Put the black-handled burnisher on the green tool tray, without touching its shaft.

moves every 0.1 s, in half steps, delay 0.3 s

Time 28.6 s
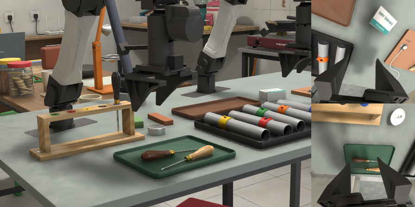C513 R493567531498600503572500569075 L599569635498600502571500570075

hold
R499486501497496494500
R496466504495490486500
R491446511491484476500
R484434518488482470500
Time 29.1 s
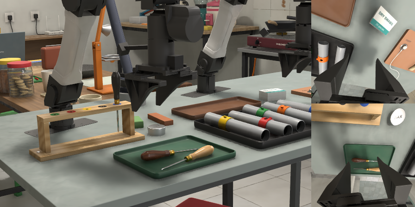C513 R493566531499600502571499570075 L599569635498600502571500570075

R477434525487480466500
R471440530486478464500
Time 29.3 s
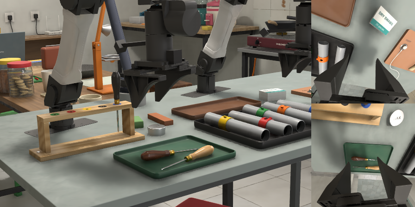C513 R492561532508600499567495574075 L599569635498600502571500570075

R466450534487478466500
R464456537487476466500
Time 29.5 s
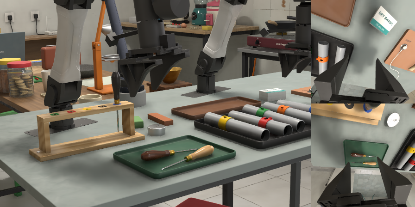C513 R490554535519598495561492579075 L599569635498600502571500570075

R461464540487476466500
R459472544486476464500
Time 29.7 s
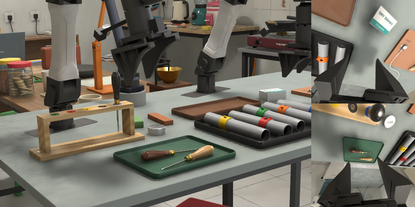C513 R488551537528596493556489582075 L599569635498600502571500570075

R458480545486478464500
R458486545487478463500
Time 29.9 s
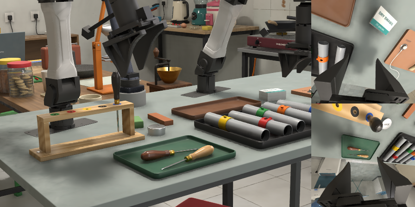C513 R484547540539592492548487587075 L599569635498600502571500570075

R459494544488478464500
R461500543487476466500
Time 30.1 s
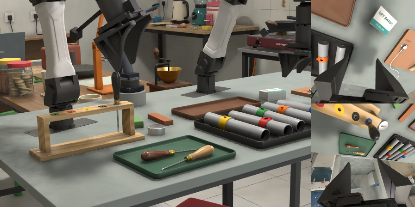C513 R480545545550586491540486591075 L599569635498600502571500570075

R465506541487476466500
R468512539487476466500
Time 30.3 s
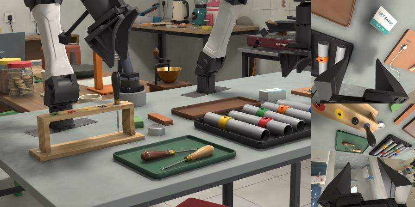C513 R476544549560579491532486594075 L599569635498600502571500570075

R472516532490480469500
R479516525492484474500
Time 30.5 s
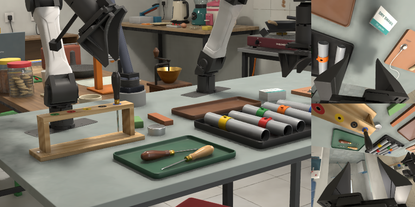C513 R473544552569572492523488596075 L599569635498600502571500570075

R488510517495490483500
hold
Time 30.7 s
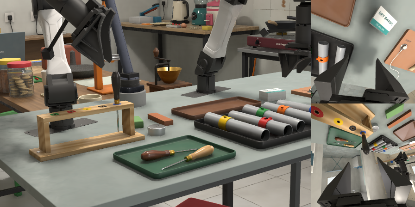C513 R470546555578562495514490598075 L599569635498600502571500570075

hold
hold
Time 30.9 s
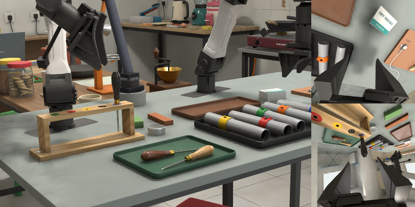C513 R469547556581559496512491599075 L599569635498600502571500570075

R518522505500498486500
R534542504501500472500
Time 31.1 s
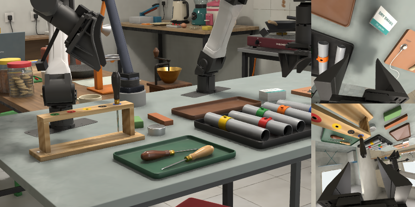C513 R468547556581558496511491599075 L599569635498600502571500570075

R541552503501502463500
R541540500500500465500
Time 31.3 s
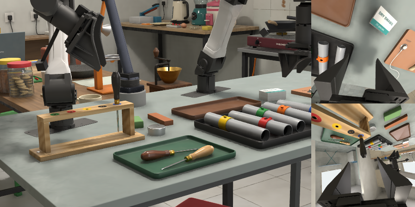C513 R470548556583556496510492599075 L599569635498600502571500570075

R531526501499500473500
R518514502501500483460
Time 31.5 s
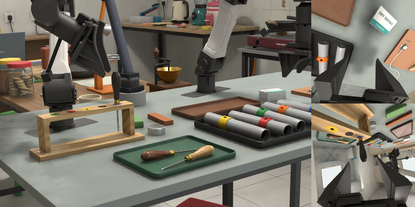C513 R474554556590544495510490599075 L599569635498600502571500570075

R508506503502500490460
R506502503502498496460
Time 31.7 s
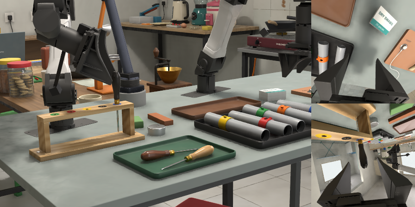C513 R476556556592538495509490599075 L599569635498600502571500570075

R503502503501498499460
R501502501501500499476
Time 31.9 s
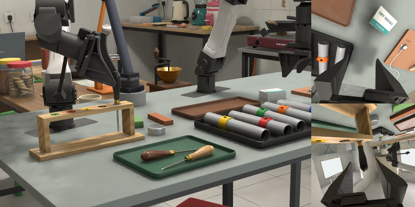C513 R477557556594535495509490599033 L599569635498600502571500570075

hold
hold
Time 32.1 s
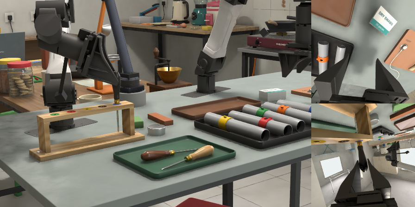C513 R477557556594535495509490599021 L599569635498600502571500570075

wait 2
R501480501
R503456503
R501424501
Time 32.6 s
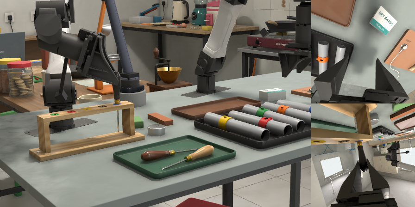C513 R477556556594534495509490599021 L599569635498600502571500570075

R501408501
R501408501
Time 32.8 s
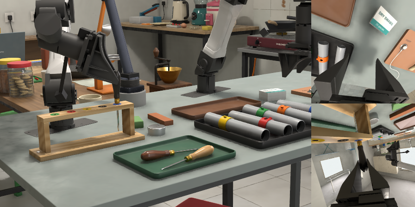C513 R477553557594534495509489599021 L599569635498600502571500570075

R503422500500500500500
R509446495498496507500
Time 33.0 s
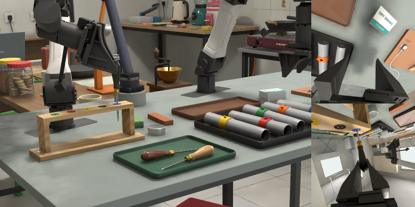C513 R478545557594534495509489599021 L599569635498600502571500570075

R519468488494494517500
R533488483491490528500
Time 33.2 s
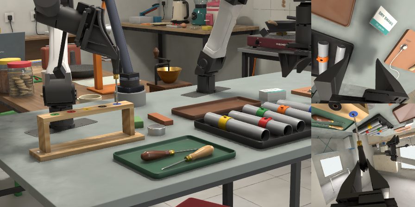C513 R478537556594535495509489599021 L599569635498600502571500570075

R543504476488488534500
R548514469486486538500
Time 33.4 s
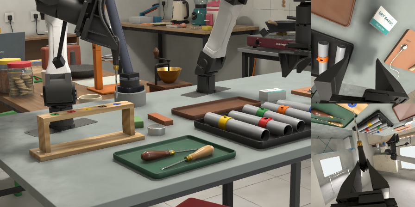C513 R479535556592539497507490599021 L599569635498600502571500570075

R548522466486488538500
R549528465486488538500
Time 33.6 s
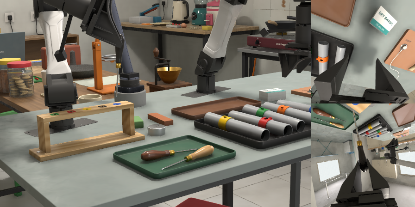C513 R483535554587549500504494600021 L599569635498600502571500570075

R548532469485488536500
R546534470486486538500
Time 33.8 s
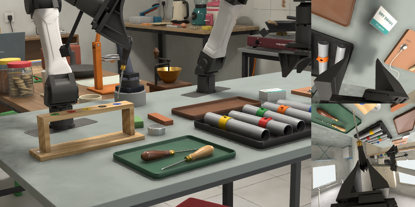C513 R487538551580560502500498600021 L599569635498600502571500570075

R543536470486486538500
R540540473486486538500
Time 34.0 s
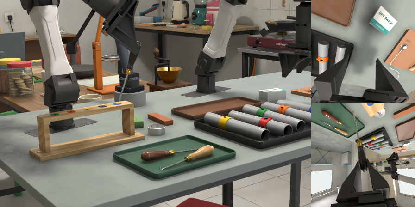C513 R492542548570572502494502600021 L599569635498600502571500570075

R538546476486486538500
R533548477486486538500
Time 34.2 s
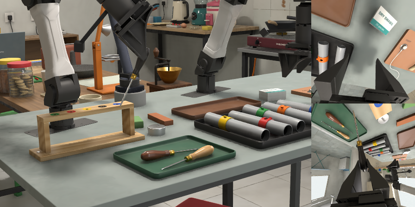C513 R495544546563578502490505599021 L599569635498600502571500570075

R533550477487486539500
R530550480487484539500
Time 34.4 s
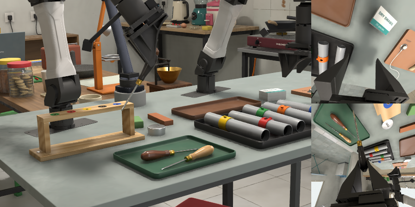C513 R498549544552585501485507599021 L599569635498600502571500570075

R529552481487484539500
R525552482487484539500
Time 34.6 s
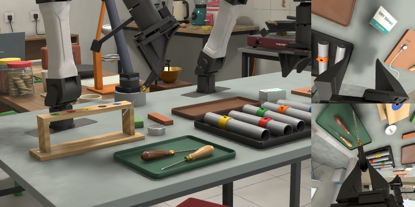C513 R502555541538592499478509597021 L599569635498600502571500570075

R525554482487486539500
R522556482487486539500
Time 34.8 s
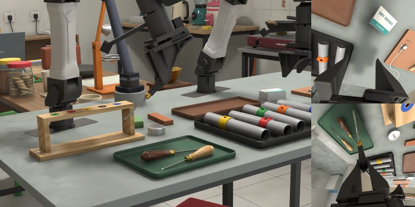C513 R504559539526596497472510596021 L599569635498600502571500570075

R519556485487486539500
R515558486489484541500
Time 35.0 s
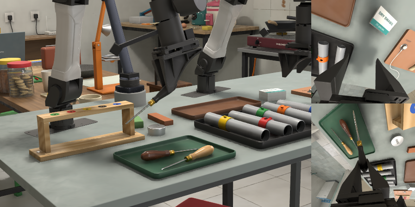C513 R506563538517598495468510594021 L599569635498600502571500570075

R513558488489484541500
R510558488487484539500
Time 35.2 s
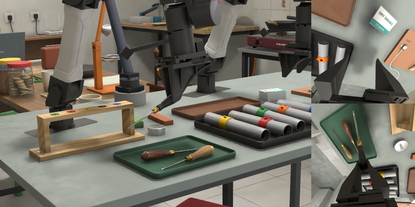C513 R508570536502600491462509592021 L599569635498600502571500570075

R507556490487486539500
R504548493489488532500
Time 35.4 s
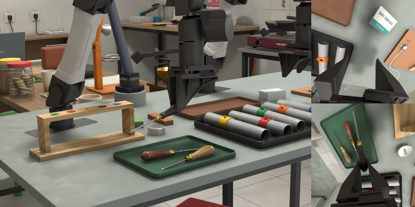C513 R509575535489599487456507590021 L599569635498600502571500570075

R502536496492490524500
R500518497495494513500
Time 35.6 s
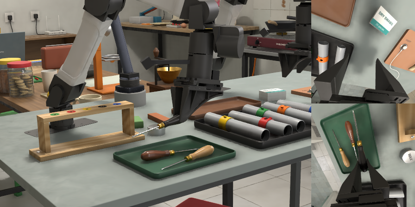C513 R509579534481597484453505588021 L599569635498600502571500570075

hold
hold
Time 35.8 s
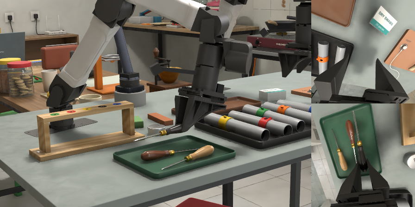C513 R509584534472594480449503586021 L599569635498600502571500570075

hold
R497522503504498499500
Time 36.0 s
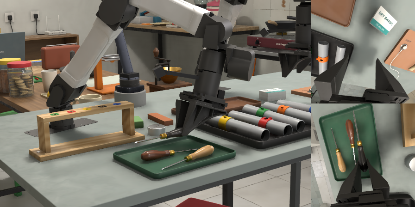C513 R510584534472594480449503586021 L599569635498600502571500570075

R496542504509498497500
R496546507509498497500
R496528501
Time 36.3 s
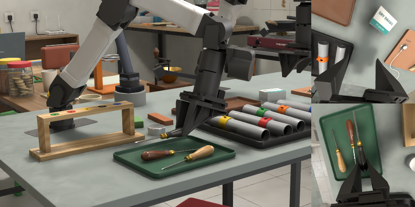C513 R510585534473594480449503586021 L599569635498600502572500570075

R499514499
R499506499500500500510
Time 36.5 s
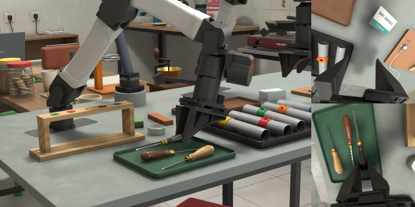C513 R509590535474595483448501585021 L599569635498600502571500570075

hold
R496504498
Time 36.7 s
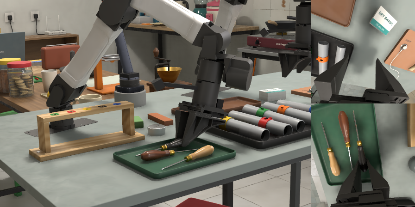C513 R510591535474595483448501585021 L599569635498600502571500570075

hold
hold
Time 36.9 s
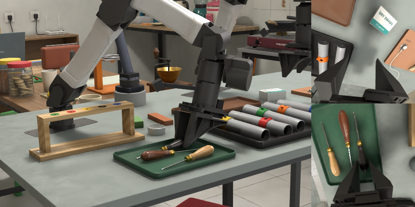C513 R509591535475595483448501586031 L599569635498600502571500570075

hold
R496476498499500499500
R496446498497500497500
R500408497496498493500
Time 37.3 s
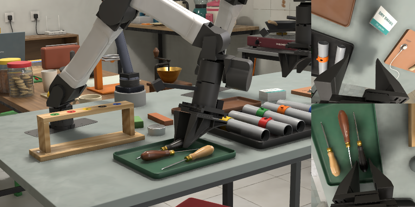C513 R509591535474595483448501586031 L599569635498600502571500570075

R503386494495500491540
R503394494495500491540
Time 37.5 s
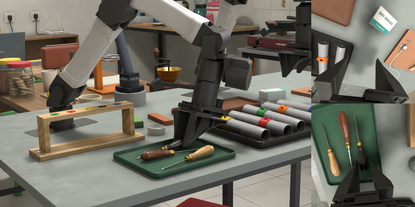C513 R509588535474595483448501585031 L599569635498600502571500570075

R499420496495500494538
R496456498
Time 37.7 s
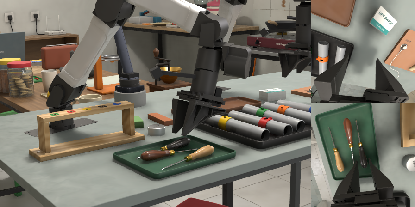C513 R509578535477596482448504585037 L599569635498600502571500570075

hold
hold
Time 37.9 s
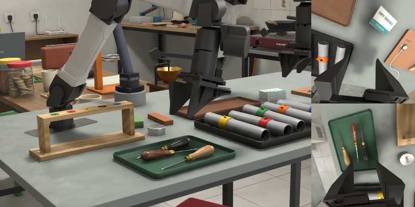C513 R509570535479596480448506585075 L599569635498600502571500570075

R501492499
hold
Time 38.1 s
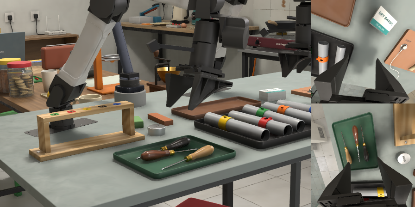C513 R509569535479596480448506585075 L599569635498600502571500570075

hold
hold
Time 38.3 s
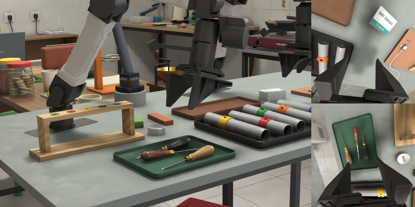C513 R509569535479596480448506585075 L599569635498600502571500570075

hold
hold
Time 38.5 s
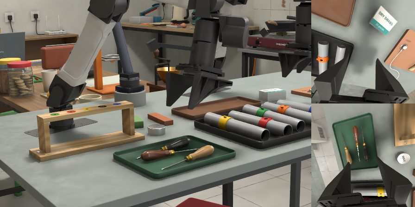C513 R509568535479596480448506585075 L599569635498600502571500570075

hold
hold
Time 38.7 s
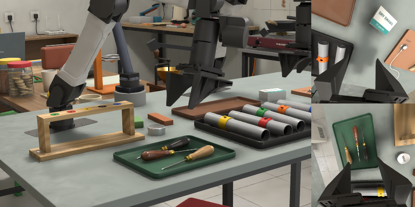C513 R509568535479596480448506585075 L599569635498600502571500570075

hold
hold
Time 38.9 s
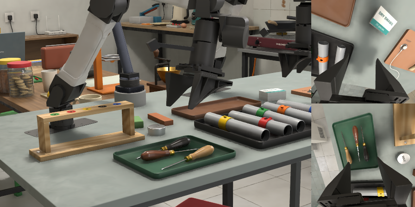C513 R509568535479596480448506585075 L599569635498600502571500570075

hold
hold
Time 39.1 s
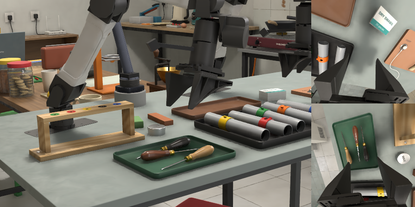C513 R509568535479596480448506585075 L599569635498600502571500570075

done
